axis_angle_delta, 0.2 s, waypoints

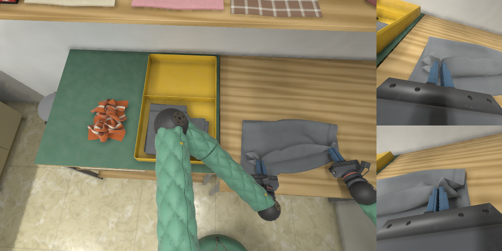R 802 -196 67, 81 44 -37, 48 -88 0, 3. L 630 104 68, 89 26 -38, 28 -96 0, 8. Base. Camera 333 332 1046, 34 13 -93, 35 -94 -1

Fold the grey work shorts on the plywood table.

right position: 0.2 -0.4 0.1; rotation: -0.05 -0.98 0.18 0.1; gripper: 0.0
left position: -0.2 0.4 0.1; rotation: 0.33 -0.59 0.73 0.7; gripper: 0.7
base: 0.0 0.0 0.0
